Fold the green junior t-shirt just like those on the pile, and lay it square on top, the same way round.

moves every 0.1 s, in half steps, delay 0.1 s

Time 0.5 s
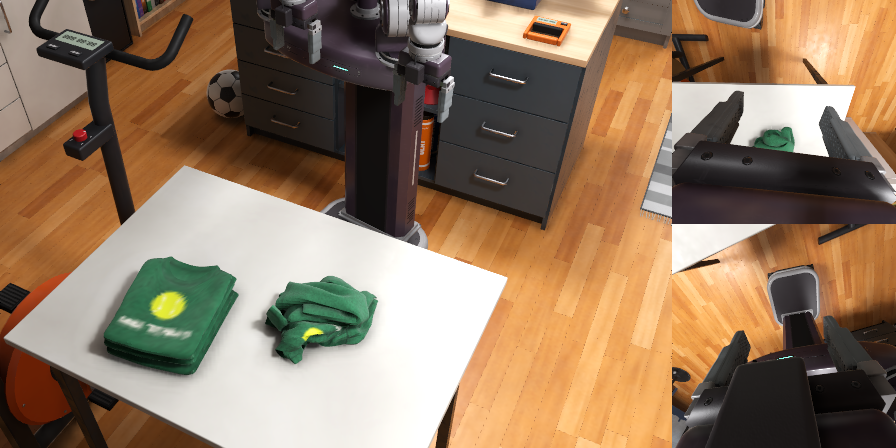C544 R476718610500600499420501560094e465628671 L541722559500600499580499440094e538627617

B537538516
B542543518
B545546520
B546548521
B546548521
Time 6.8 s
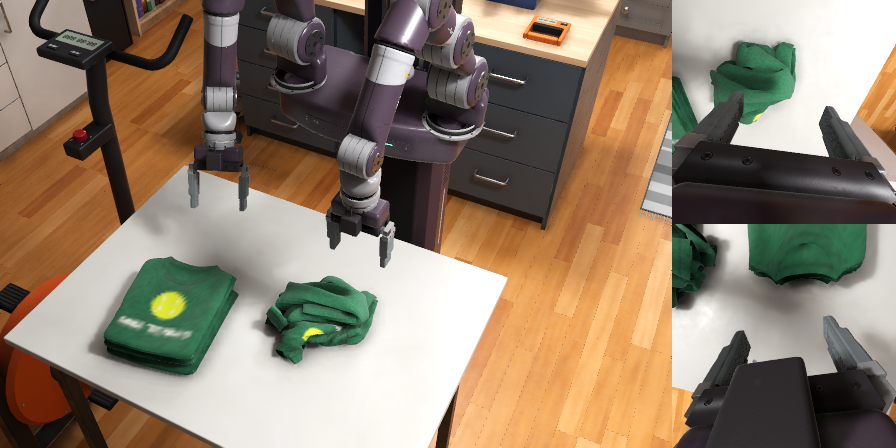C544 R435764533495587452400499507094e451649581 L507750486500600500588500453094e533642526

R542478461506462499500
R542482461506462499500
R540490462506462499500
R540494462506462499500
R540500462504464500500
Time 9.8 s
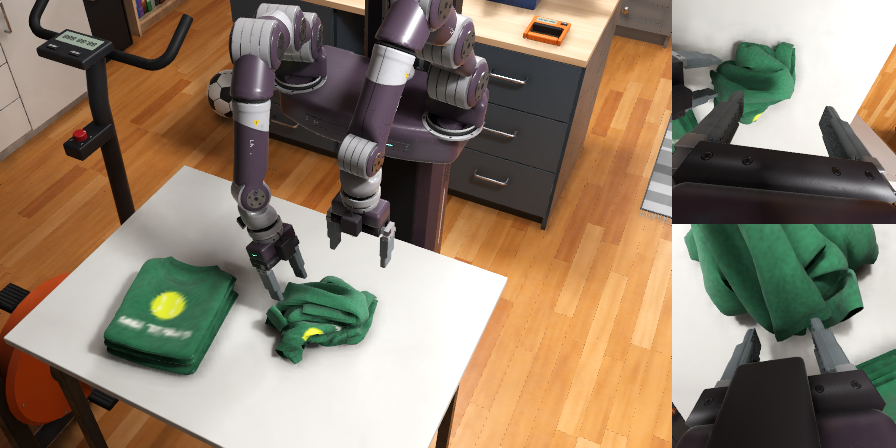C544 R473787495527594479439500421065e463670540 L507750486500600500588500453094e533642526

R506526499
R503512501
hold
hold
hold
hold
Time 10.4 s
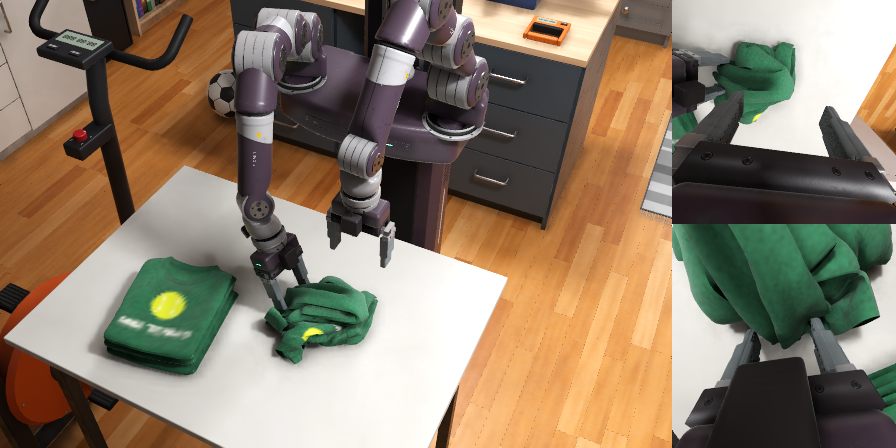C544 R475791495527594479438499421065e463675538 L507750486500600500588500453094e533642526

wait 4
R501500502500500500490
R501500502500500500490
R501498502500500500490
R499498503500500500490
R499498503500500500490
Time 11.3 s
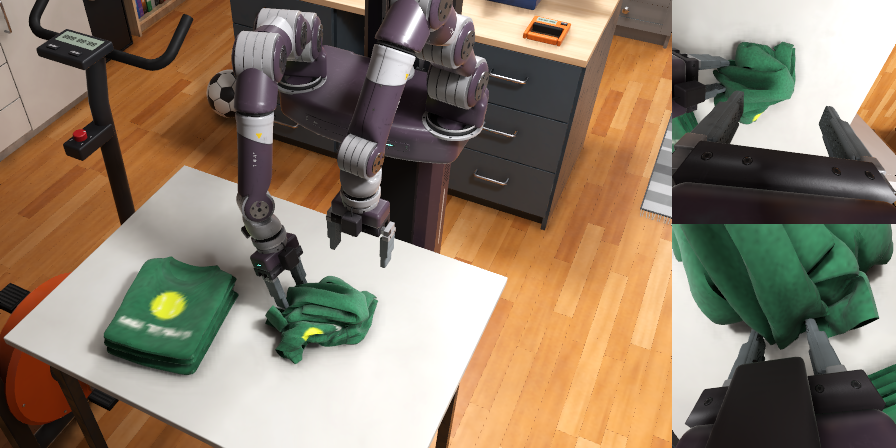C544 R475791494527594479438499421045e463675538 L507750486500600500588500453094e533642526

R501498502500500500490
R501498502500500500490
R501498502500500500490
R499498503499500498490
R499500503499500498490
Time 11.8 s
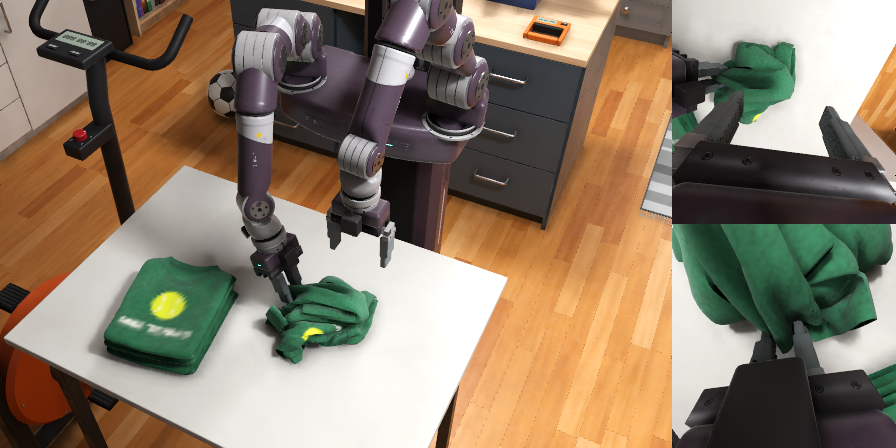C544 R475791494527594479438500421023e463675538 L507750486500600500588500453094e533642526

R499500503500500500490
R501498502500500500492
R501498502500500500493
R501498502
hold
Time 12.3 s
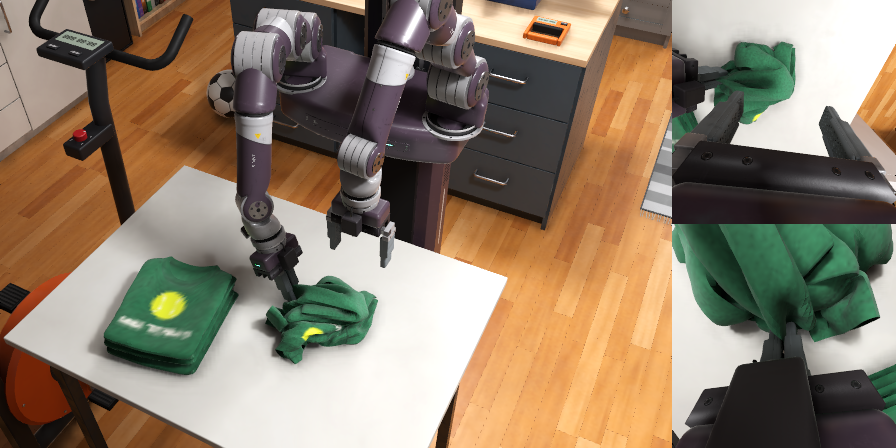C544 R474791494527594479438500421007e463675538 L507750486500600500588500453094e533642526

hold
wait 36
R501492502 L505500502497500502500
R501486502498502501500 L509502500491502505500
R503478501497502499500 L513502499488502507500
R504472503499504498500 L520504498483504507500
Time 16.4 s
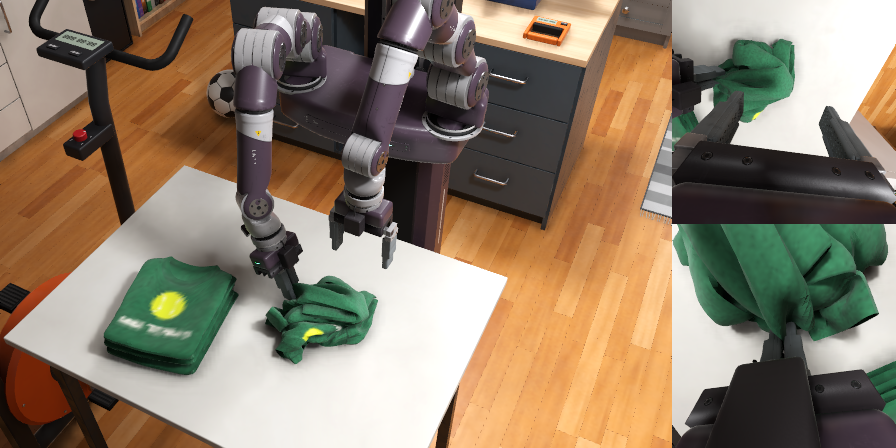C544 R475790494527594478438499422007e463674538 L508750486498600496588500452094e534641526

R503464501499506498500 L522506495478504510500
R503460501499506498500 L525506495475506512500
R504454500496506497500 L528504493473506513500
R507450501496506497500 L531504494470506512500
R506444499498506497500 L529504495468506513500
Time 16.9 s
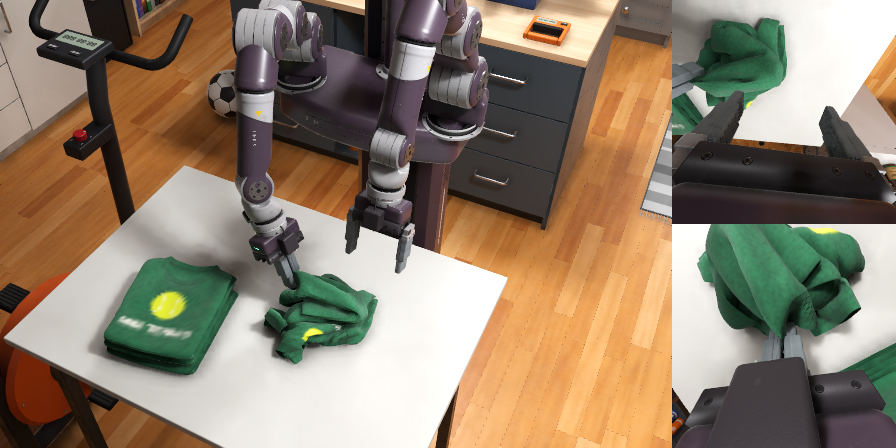C544 R476779494527593475434499425007e464667542 L515752484487596475586498449094e539638529

R506442499498508497500e501478511 L528504493468508516500e524506505
R506440499498508497500e506458524 L532502491467508514500
R508440498497508499500e510460526 L530500492467506514500
R507438496497508499500e507462528 L527496492467506514500e523518487
R507438496498508497500e507466528 L524496494469508515500e527526487
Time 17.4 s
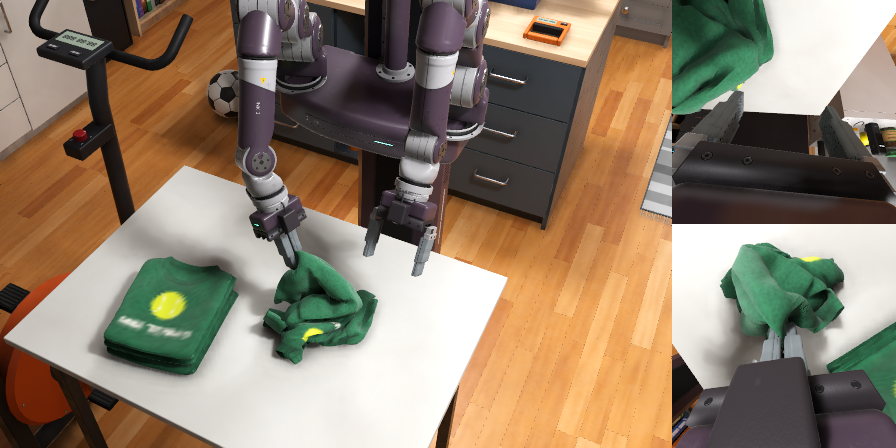C544 R477764493527592471429499430007e466655549 L523754482473582450583493444094e545639529

R507434496494508494500e506466531 L523494496476514514500e535526485
R506434494490510494500e505466534 L522494499483520514500
R507432492486512492500e505466538 L519494501490526515500
R509430491485514490500 L517496502496530514500
R509430491485516490500 L517496502497532511500
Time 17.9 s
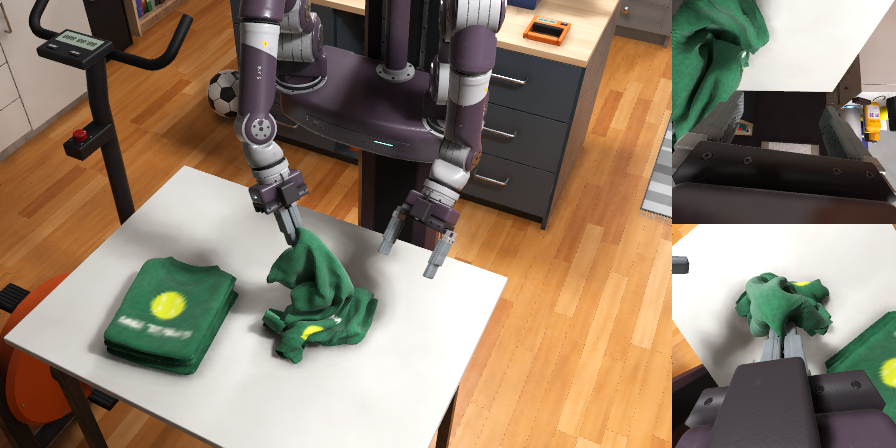C544 R479746491530587460422498437007e468645558 L529753481453568444573494431094e556645524

R509428491483516491500 L516494505497534511500
R509426491483514489500 L516494505498536513500
R509424491483514489500 L516494505498534513500
R509424491485514490500 L515492506497534511500
R509424491485514490500 L513492507497532511500
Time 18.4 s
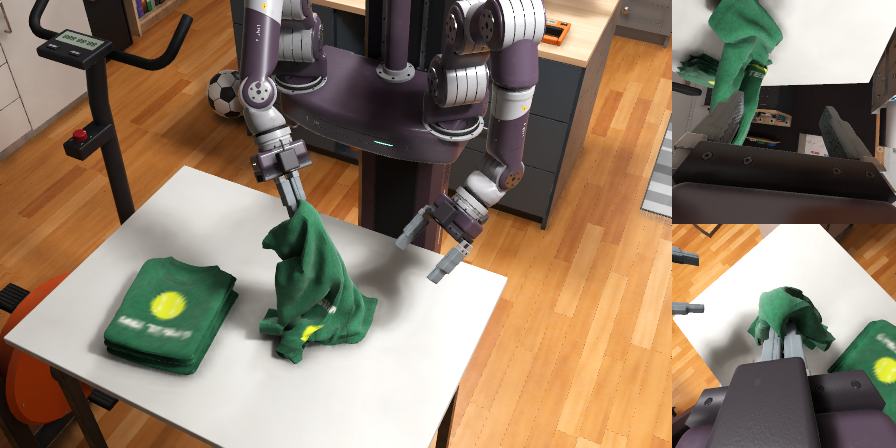C544 R482727488531577444414497449007e470637570 L533752481431561461548498412094e570648518

R509428491485512490500 L513492507499530510500
R507434492486512492500 L511492508499528510500
R505442493487510493500 L508492507499524507500
R504450495490508494500 L507492505498520505500
R503462498493506495500 L505494504498516505500
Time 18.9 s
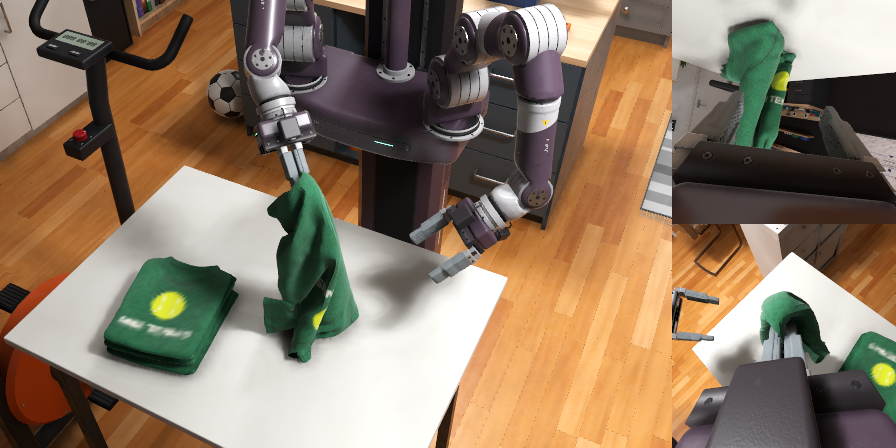C544 R484710486529567432409499459007e472631581 L537750482419555479525500403094e578652514

R502472499494504497500 L502494503500510504500
R500484500496502497500 L502496503499504503500
L499496503498502501500
hold
hold
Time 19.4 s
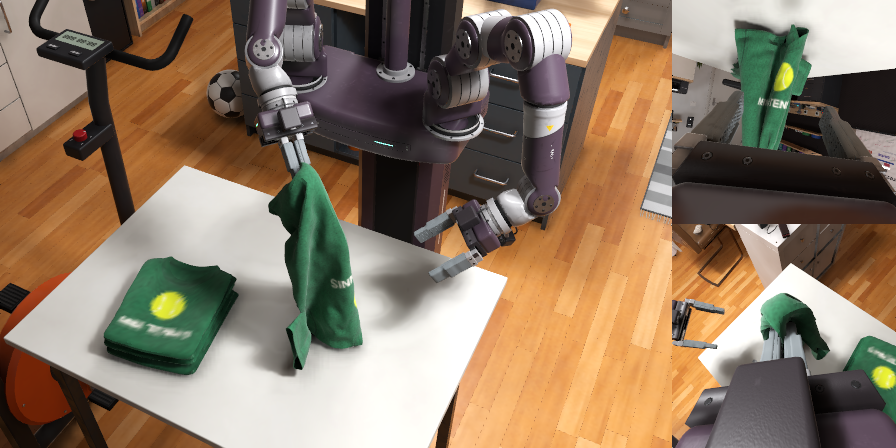C544 R485705485529564429408500461007e473630584 L537749482416553485518500402094e579654513

hold
hold
L497498504
R498498505
L497498504
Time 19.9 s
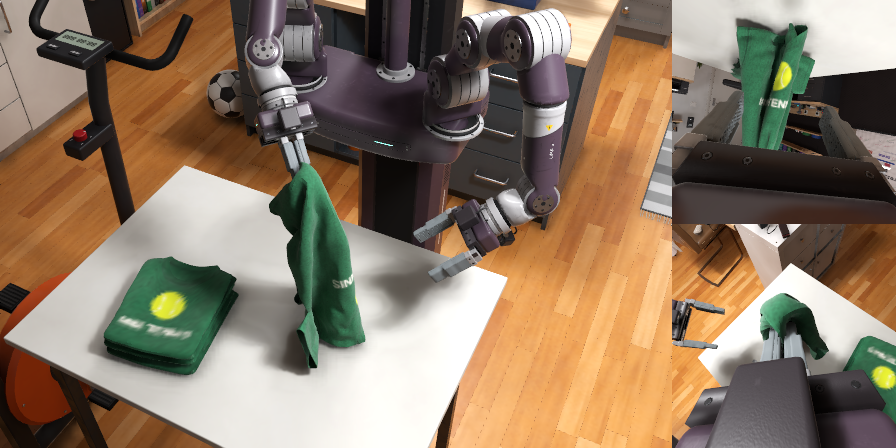C544 R485705485529564429408500461007e473630584 L537749482416553485518500402094e579654513

hold
hold
hold
hold
hold
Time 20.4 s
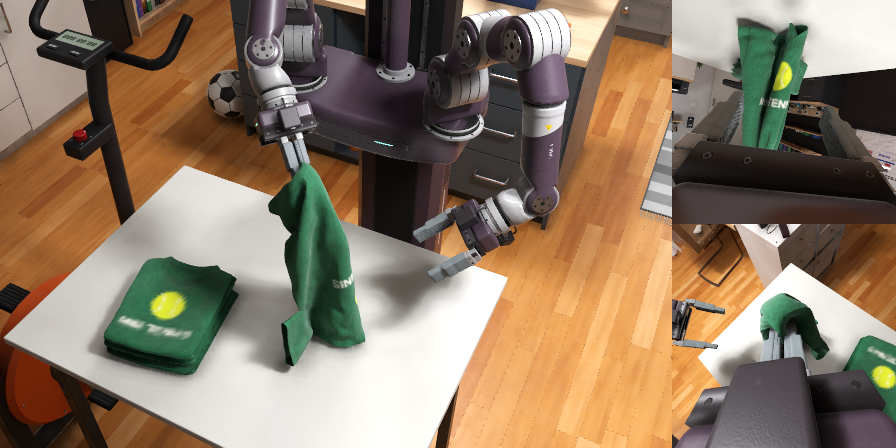C544 R484705485529564429408500461007e473630584 L537749482416553485518500402094e579654513

hold
hold
hold
hold
hold
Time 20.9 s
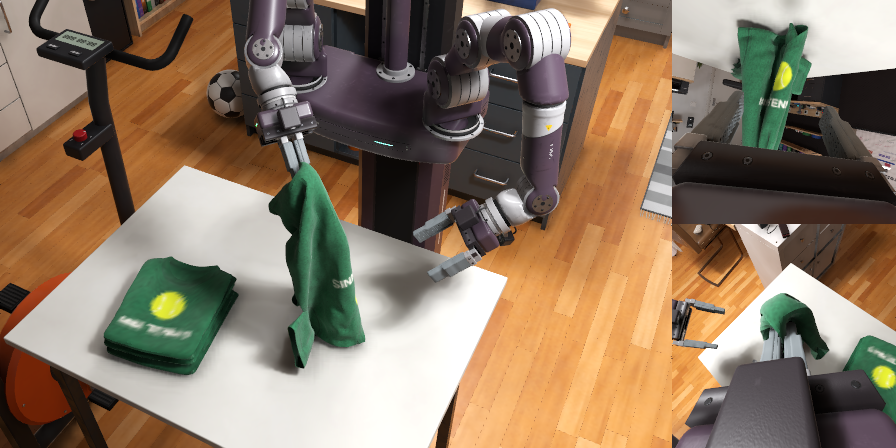C544 R484705485529564429408500461007e473630584 L537749482416553485518500402094e579654513

hold
hold
hold
hold
hold
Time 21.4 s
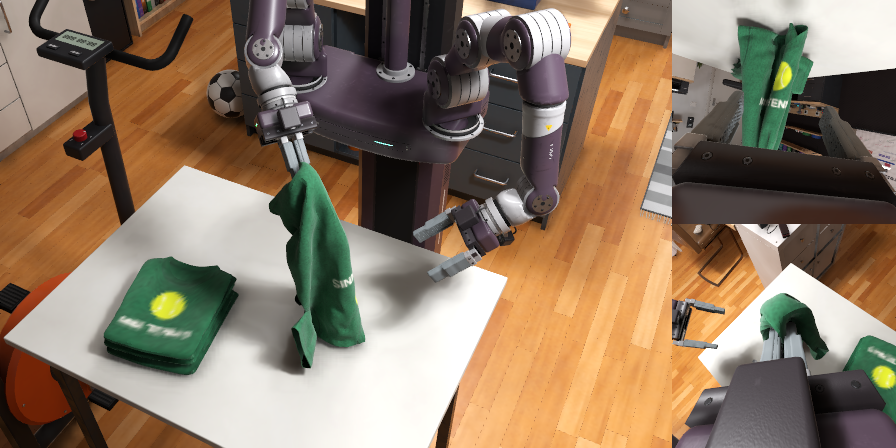C544 R484705485529564429408500461007e473630584 L537749482416553485518500402094e579654513

hold
hold
hold
hold
hold
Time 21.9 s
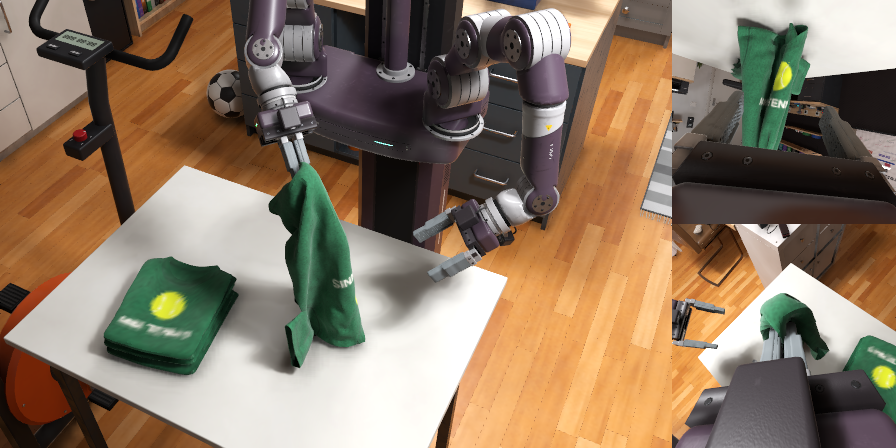C544 R484705485529564429408500461007e473630584 L537749482416553485518500402094e579654513

hold
hold
hold
hold
hold
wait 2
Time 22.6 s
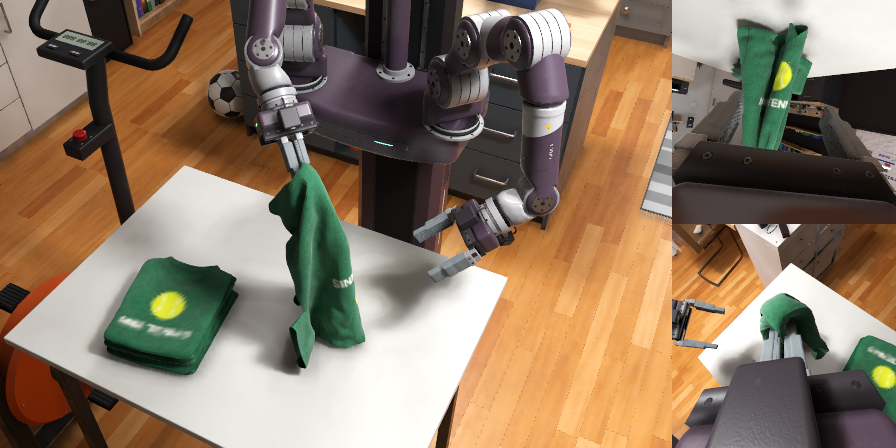C544 R484705485529564429408500461007e473630584 L537749482416553485518500402094e579654513

hold
hold
hold
hold
hold
hold
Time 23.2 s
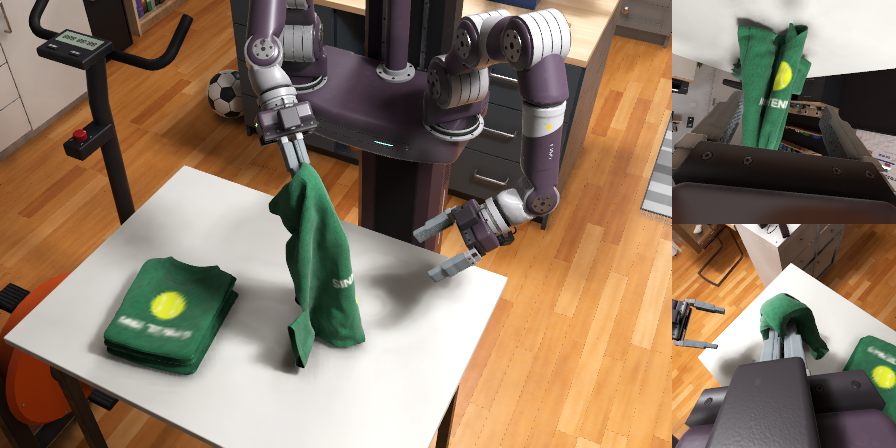C544 R484705485529564429408500461007e473630584 L537749482416553485518500402094e579654513

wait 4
R499496503497498504500 L498496501
R502496503497496506500 L498494501500502500500
R502496503496492509500 L499494498500504500500
R502498503495488512500 L499492498501504502500
R505498504493486513500 L498490497499504503500
R506496506491484517500 L497488495499506503500
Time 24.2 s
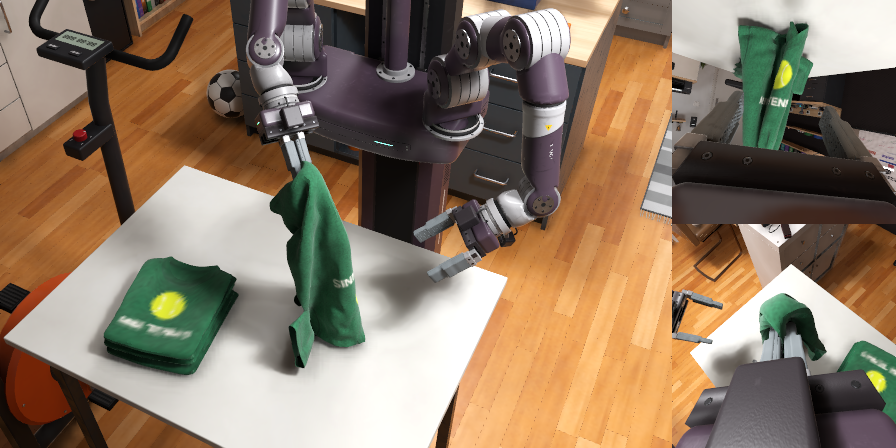C544 R485705485529564429410492456007e473630584 L537748482416552487516501401094e579654512

R506496506491480521500 L496488493499508503500
R507496505492478523500 L496488493499508503500
R506496503490476524500 L496486493499508503500
R506496503489476525500 L497486490500508504500
R507496505489474525500 L497486490500508504500
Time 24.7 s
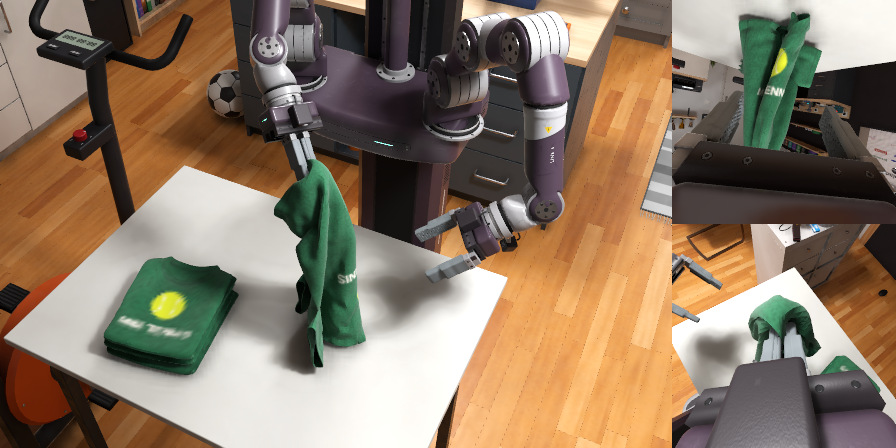C544 R487704485530564429423472442007e473630584 L536746479414550492509501400094e578654511

R508496507489474525500 L498486492500508504500
R507496505489476525500 L498484492499508503500
R507496505490476524500 L497484490499508503500
R507496505491474525500 L495486491499510503500
R506496506489474526500 L497486490500510504500
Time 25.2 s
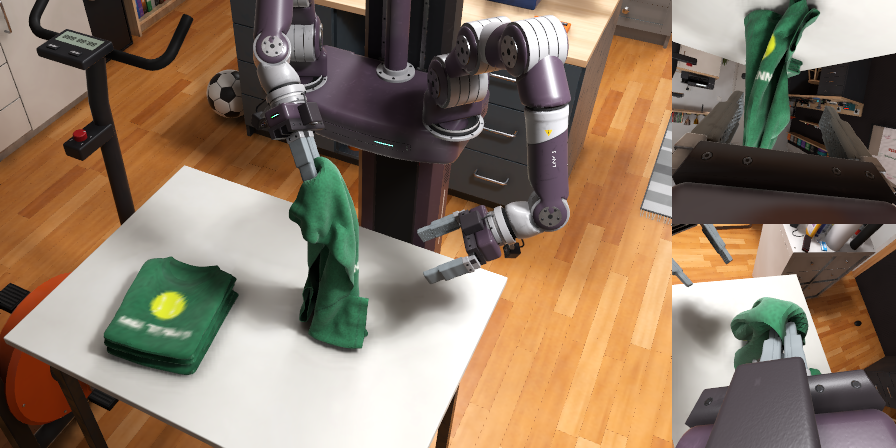C544 R489704486531564430447450431007e474630585 L536742476412547499501501400094e577655509

R507496505489474525500 L497486490500508504500
R507496505489474525500 L497486490500508504500
R507496505489476525500 L498486492499508503500
R507496505489476525500 L498484492499508503500
R507496505489474525500 L497484490500508504500
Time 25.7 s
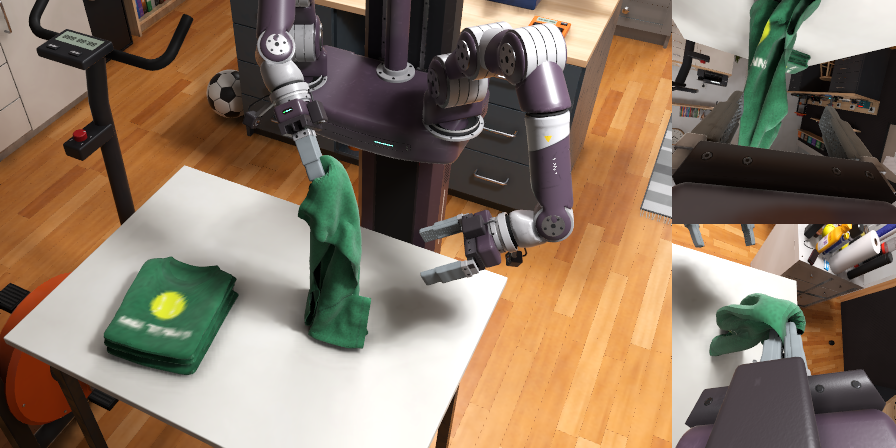C544 R491704487532565431478434428007e474630585 L535739473411545507493501400094e577657507

R507496505489474526500 L496486493500510504500
R507496505489474526500 L498486492499510503500
R507496505489476525500 L497486490499508503500
R506498506489476525500 L497484490500508504500
R506498506490476524500 L498484492500508504500
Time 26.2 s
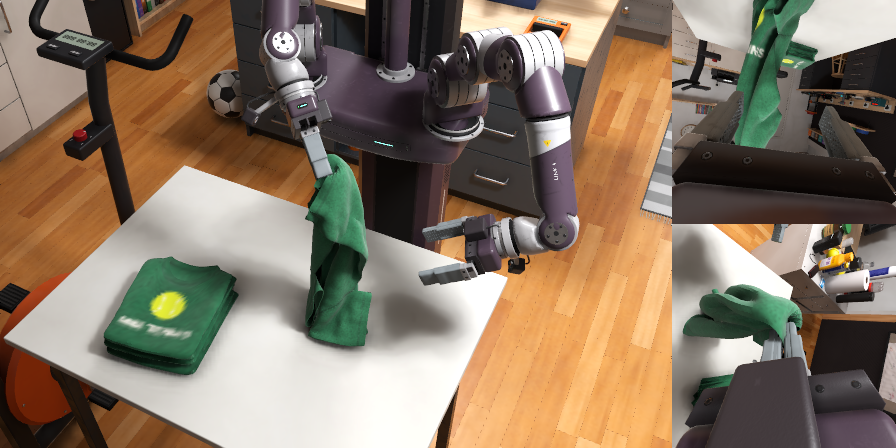C544 R494703487532566432511426434007e475629586 L535735470411542515484501401094e576659505

R507496505490476524500 L498486492500508504500
R507496505490476524500 L496488493499508503500
R506496506491478521500 L496488493499506503500
R503498505492482518500 L497488495499506503500
R503498505493484516500 L498488497499506503500
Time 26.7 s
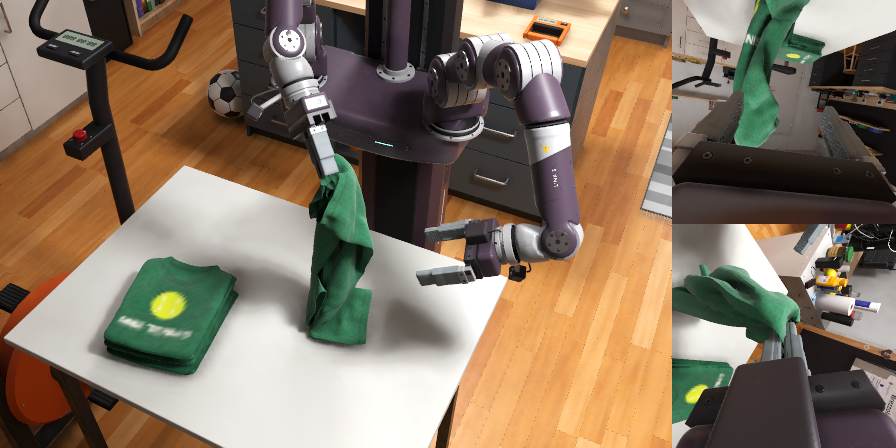C544 R496703488533566433541426447007e476629586 L534732467411539521477501403094e575662502

R505498504494486515500 L498492497501504502500
R504496503497490511500 L498494497501502502500
R502496503497492506500 L499494498499502503500
R500498504
hold
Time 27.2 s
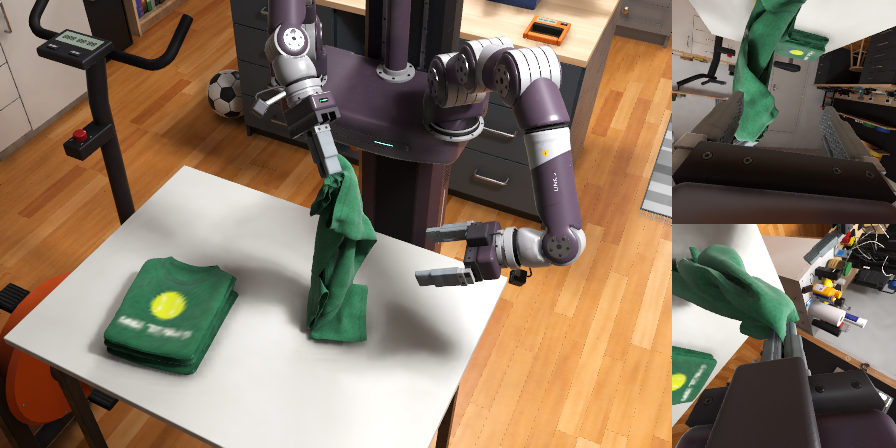C544 R497703488532567433555429456007e476629587 L534731465411538525473500404094e575663501

hold
hold
hold
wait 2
R499498507498494501500 L497496506499502498500
R499498510498488501500 L493494508499506498500
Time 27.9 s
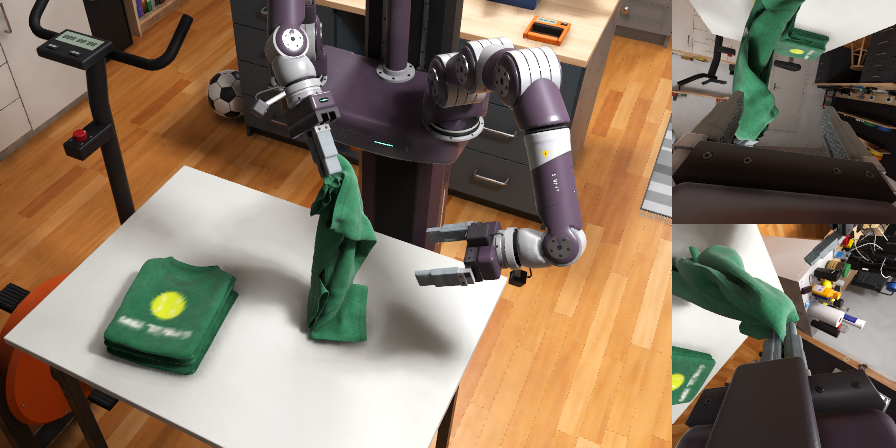C544 R497703488533567433555429456007e476629587 L534730465411537525473500404094e575664501

R499498514500482500500 L490494510500510500500
R498498517500478500500 L489492513500512500500
R499498519500472500500 L486492517499514498500
R499498523500466500500 L485490518499516498500
R498496526500464500500 L483490519500518500500
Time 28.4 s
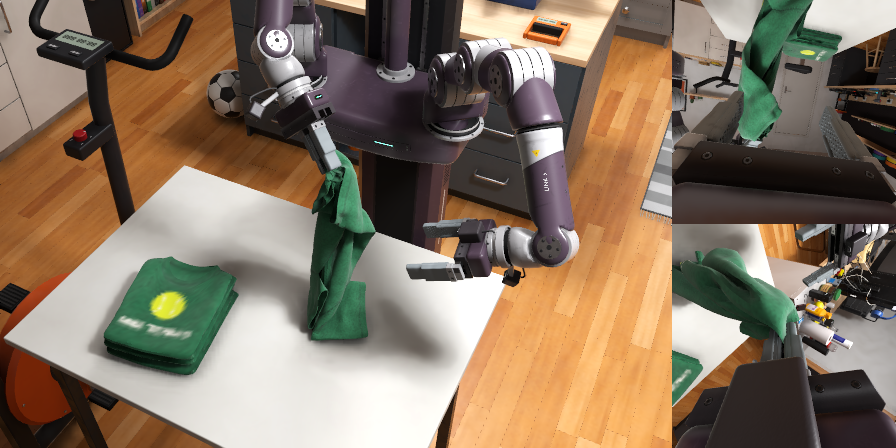C544 R497703492545567441564429469007e474629586 L531729468414539534463500407094e572663500

R498498526500464500500 L483488519500518500500
R498498526501462497500 L484488520500518500500
R498498526501462497500 L484488520499518498500
R497498527500464500500 L483490519499518498500
R497498527500464500500 L483490519500518500500
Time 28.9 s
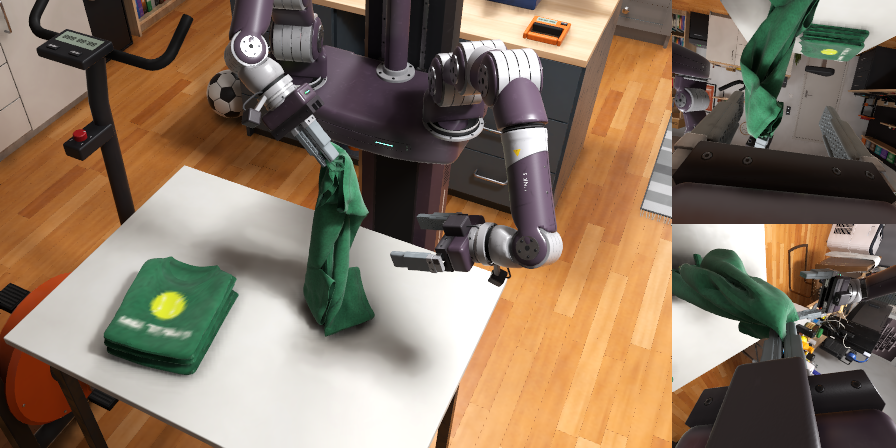C544 R496703498562567460570429492007e470631582 L527727472422539548448500415094e568663500

R497498527500462500500 L484488520500520500500
R497498527500462500500 L486488519497520499500
R495498528501462497500 L483488519497518499500
R495498528501462497500 L483490519500518500500
R497498527500464500500 L485490518500518500500
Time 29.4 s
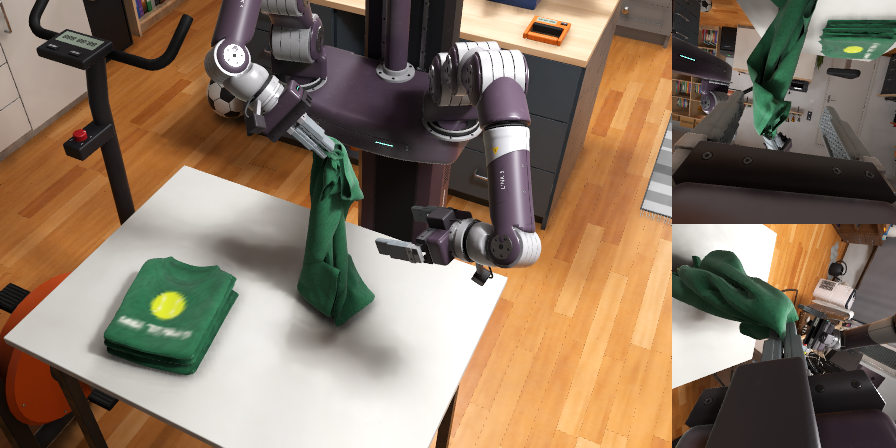C544 R495703504572567483569429516007e467634576 L522724477431541560434500425094e562663499

R496498525500466500500 L486490517500518500500
R495498524500468500500 L487490518500516500500
R496498521500474500500 L488492516499512498500
R496498518502480499500 L491492512499510498500
R498498513501486497500 L493494508500506500500
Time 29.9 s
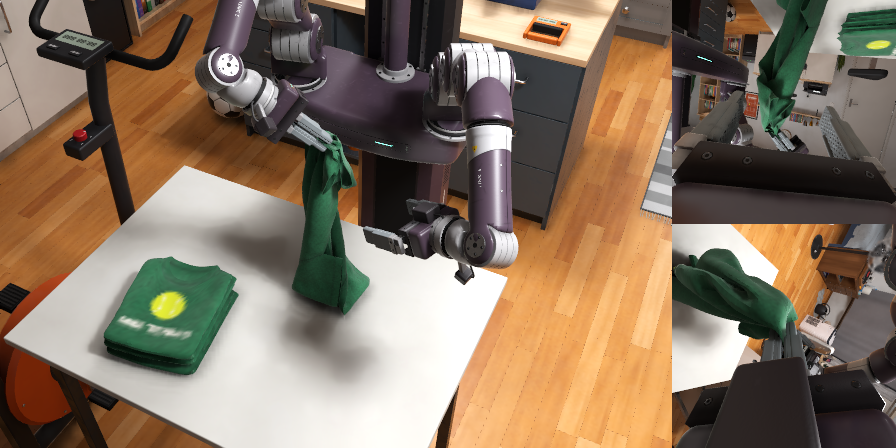C544 R494703510574568504563430534007e465637570 L519722480441541569424500435094e557663499

R499498507499492498500
L499498503500502500500
R500498504
hold
hold
hold
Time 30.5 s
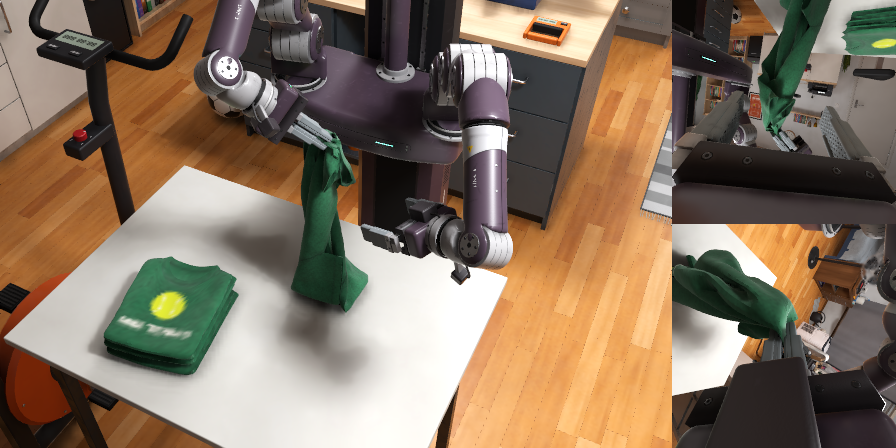C544 R494703511574567507560429537007e465638569 L519722481443541571422500437094e556664498

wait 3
L493496513500502500460
L486494524500504500460
L478492535497508499460
L474492544497510499489
L470494549499512498500
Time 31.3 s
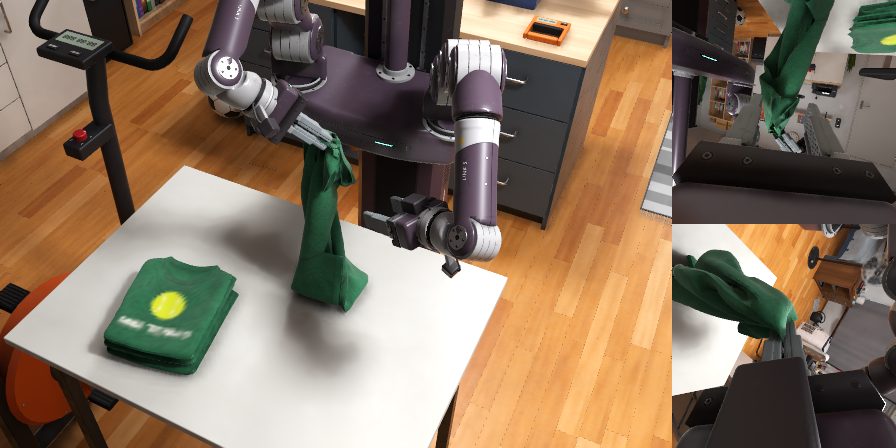C544 R494703511574567508560429537007e465638569 L515721486446542573420500440050e554661500

L469494551499512498500
L471496550497512499500
L472498552497512499500
L472502552499508498500
L471506550
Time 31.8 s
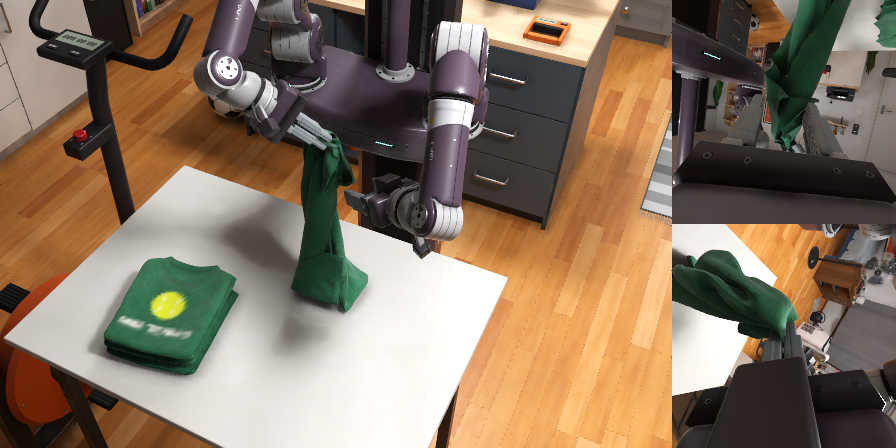C544 R494703511574567508560429537007e465638569 L507721499454543577414500449050e547655506

L473512547
L476516543
L481516536
L487512526
L492504514
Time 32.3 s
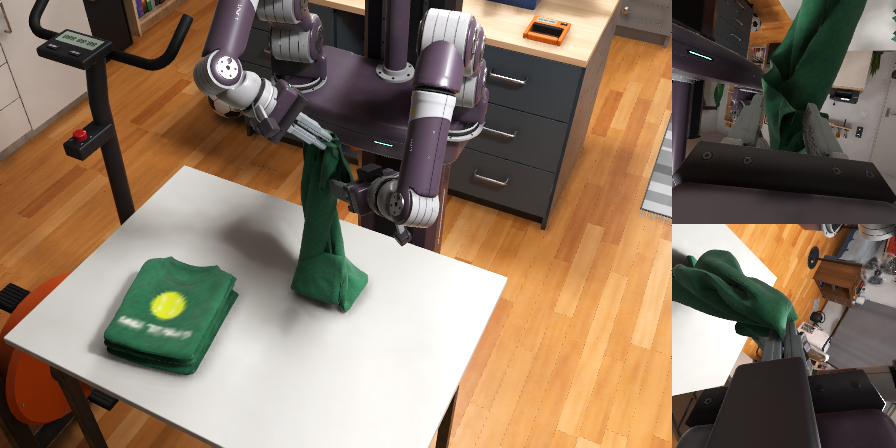C544 R494703511574567508560429537007e465638569 L501725510454543578414500449050e543652511

hold
hold
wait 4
L498504505500500500460
L496508509500500500460
L498506508500500500460
